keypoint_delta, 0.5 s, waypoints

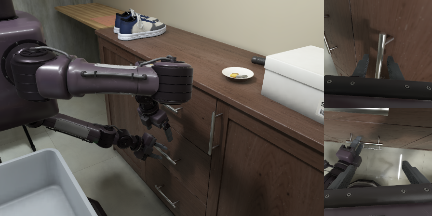R -13 609 919, 24 94 24, 70 0 -71, 105. L -4 805 1046, 78 57 28, 48 -82 33, 40. Base. Camera 1256, 0 48 88, 100 0 0

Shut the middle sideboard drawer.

R499500501502500500500499498 L426472462519467513483531488 B500500500
